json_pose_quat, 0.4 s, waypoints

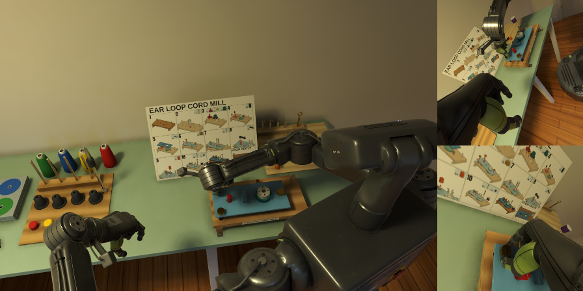R 470 99 858, 0 0 -100, 71 -70 0, 10, tips 16 29 124, 15 63 126, 7 44 62, -10 42 56, -22 42 51. L 332 432 996, -1 -1 -100, -40 92 0, 25, tips 15 -19 125, 15 -74 125, 7 -44 74, -10 -41 66, -21 -39 60. Base. Camera -144 405 1770, 63 -32 -71, -48 -88 -3
{"right": {"position": [0.470, 0.099, 0.858], "rotation": [0.000, -0.922, -0.386, 0.001], "gripper": 0.010, "thumb": [0.016, 0.029, 0.124], "index": [0.015, 0.063, 0.126], "middle": [0.007, 0.044, 0.062], "ring": [-0.010, 0.042, 0.056], "little": [-0.022, 0.042, 0.051]}, "left": {"position": [0.332, 0.432, 0.996], "rotation": [0.005, 0.206, -0.979, 0.002], "gripper": 0.025, "thumb": [0.015, -0.019, 0.125], "index": [0.015, -0.074, 0.125], "middle": [0.007, -0.044, 0.074], "ring": [-0.010, -0.041, 0.066], "little": [-0.021, -0.039, 0.060]}, "base": [0.000, 0.000, 0.000]}

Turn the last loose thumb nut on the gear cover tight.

{"right": {"position": [0.469, 0.101, 0.858], "rotation": [0.001, -0.922, -0.388, 0.002], "gripper": 0.018, "thumb": [0.016, 0.024, 0.124], "index": [0.015, 0.068, 0.126], "middle": [0.006, 0.045, 0.062]}, "left": {"thumb": [0.015, -0.019, 0.124], "ring": [-0.010, -0.040, 0.065], "little": [-0.022, -0.039, 0.059]}}
